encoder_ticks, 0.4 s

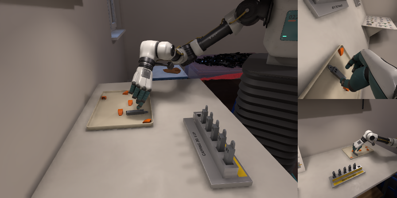R joints 15 52 105 56 -65 -38, 528 -447 50, 27 -30 -91, 74 67 0, 16, tips 15 25 124, 15 69 125, 6 44 74, -10 40 66, -22 40 59. Torso joints 269. Base. Camera 993 -53 366, -72 -53 -44, -58 82 -4
2223,2636,3237,2681,1304,1611,16,15,25,124,15,69,125,6,44,74,-10,40,66,-22,40,59,269,0,0,2048

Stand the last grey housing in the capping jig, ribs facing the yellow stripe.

2213,2604,3214,2659,1322,1585,16,15,25,124,15,69,125,6,44,74,-10,40,66,-21,40,59,269,0,0,2048
